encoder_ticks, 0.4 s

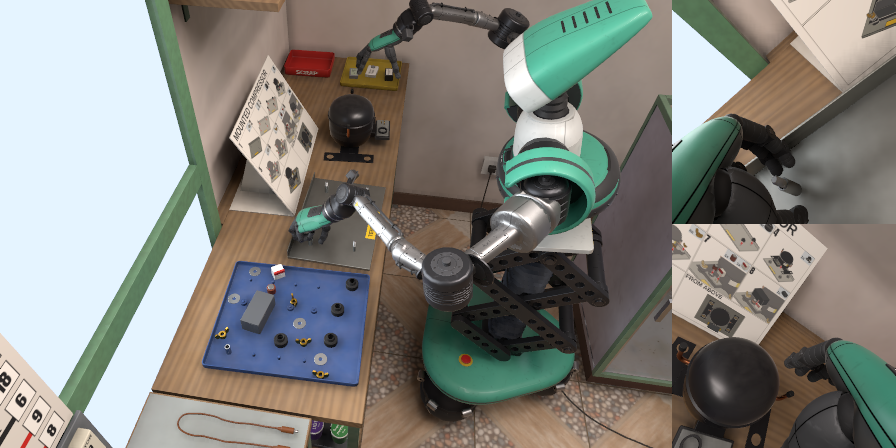R joints 111 74 -79 114 78 -80 40, 523 -296 1042, -1 0 -100, 100 0 -1, 96, tips 15 -12 123, 21 106 124, 4 106 125, -13 107 122, -28 104 102. L joints 89 60 -89 107 48 -61 62, 584 225 835, 3 0 -100, -100 -5 -3, 36, tips 15 -22 125, 24 -73 125, 6 -73 125, -10 -40 65, -21 -39 59. Torso joints 192. Base. Camera 288 1082 1848, 18 -66 -73, -97 -26 0
3314,2895,1152,3342,2934,1140,2500,96,15,-12,123,21,106,124,4,106,125,-13,107,122,-28,104,102,3065,2725,1033,3269,2593,1354,2753,36,15,-22,125,24,-73,125,6,-73,125,-10,-40,65,-21,-39,59,192,0,0,2048

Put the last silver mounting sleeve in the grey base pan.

3314,2895,1152,3342,2934,1140,2500,96,15,-12,123,21,106,124,4,106,125,-13,107,122,-28,104,102,3089,2745,1058,3265,2633,1326,2726,37,15,-21,125,24,-73,125,6,-72,126,-10,-40,65,-21,-39,59,192,0,0,2048
